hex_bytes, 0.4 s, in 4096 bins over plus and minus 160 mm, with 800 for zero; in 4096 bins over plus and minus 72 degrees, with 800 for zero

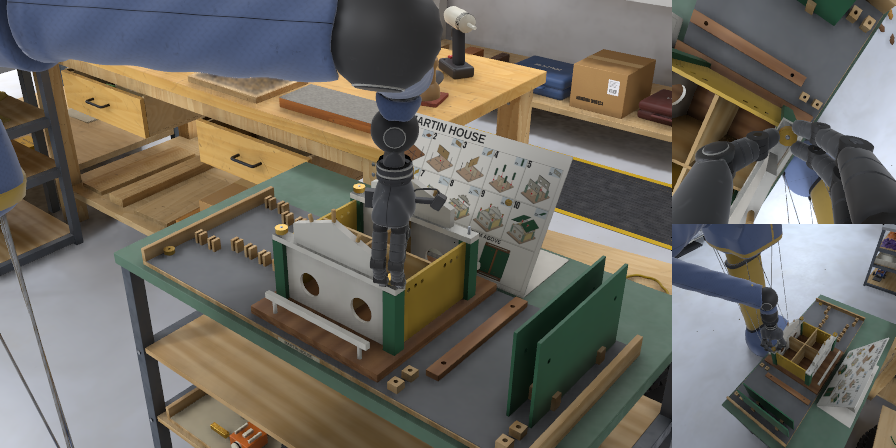R 78 771 1215, 0 100 -1, -28 -1 -96, 15, tips 0 -17 176, 15 20 177, -15 20 178. Base. Camera 968, -1 49 87, 100 3 0

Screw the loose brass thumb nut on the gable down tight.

82A80E80D7FD7F5C9DFF18007DE810800822806800823804800800800
